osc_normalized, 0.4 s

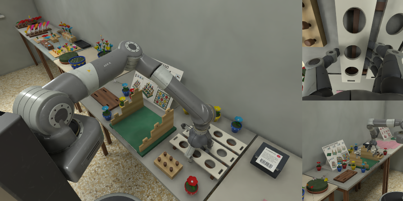R 378 -423 49, 0 0 -100, 87 -50 0, 74, tips 0 -49 176, 30 48 178, 0 49 178, -30 49 178. Base. Camera -200 -419 856, 72 28 -63, 31 -95 -6

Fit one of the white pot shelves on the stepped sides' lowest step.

[0.022, 0.174, 0.540, 0.000, 0.000, 0.000, 0.22, 0.000, 0.000, 0.000, 0.000, 0.000, 0.000, 0.000, 0.000, 0.000, 0.000, 0.000, 0.000, 0.000, 0.000, 0.000]
